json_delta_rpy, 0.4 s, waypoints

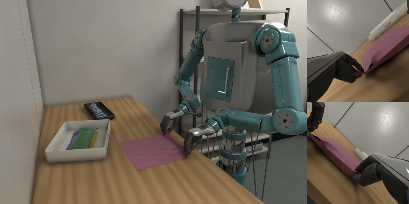R 348 -108 30, 42 5 -91, 90 11 42, 0, tips 17 46 121, 21 56 124, 4 54 123. L 347 117 30, 42 4 -91, -90 -8 -43, 0, tips 14 -49 121, 25 -55 125, 4 -50 123. Base. Camera 832 919 532, -36 -89 -29, -93 38 -2

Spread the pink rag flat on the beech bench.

{"right": {"position": {"x": -2.8, "y": -0.4, "z": 1.5}, "rotation": {"roll": -0.6, "pitch": 4.1, "yaw": -0.8}, "grip": 0.08, "thumb": {"thumb_x": -2.0, "thumb_y": -11.6, "thumb_z": 3.3}, "index": {"index_x": -0.1, "index_y": 2.9, "index_z": 1.4}, "middle": {"middle_x": 0.0, "middle_y": 5.9, "middle_z": 2.0}}, "left": {"position": {"x": -2.6, "y": 0.1, "z": 1.6}, "rotation": {"roll": -0.4, "pitch": 4.6, "yaw": 0.0}, "grip": 0.04, "thumb": {"thumb_x": 1.4, "thumb_y": 12.1, "thumb_z": 3.8}, "index": {"index_x": -4.2, "index_y": -1.2, "index_z": -0.1}, "middle": {"middle_x": 0.3, "middle_y": -6.5, "middle_z": 2.2}}, "base": {"forward": 0.0, "left": 0.1, "turn_left": 0.0}}
